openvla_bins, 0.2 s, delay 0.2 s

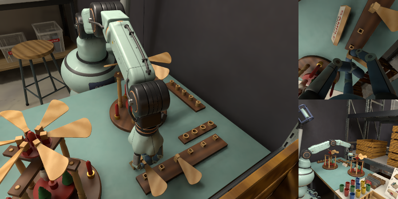R -15 185 634, -6 75 66, 46 60 -65, 22, tips 0 28 102, 13 8 148, -12 8 148. Base. Camera 1432, 4 -78 -62

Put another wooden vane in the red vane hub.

111 86 133 124 182 174 12 128 128 128 128 128 128 128 128 128 128 128 128
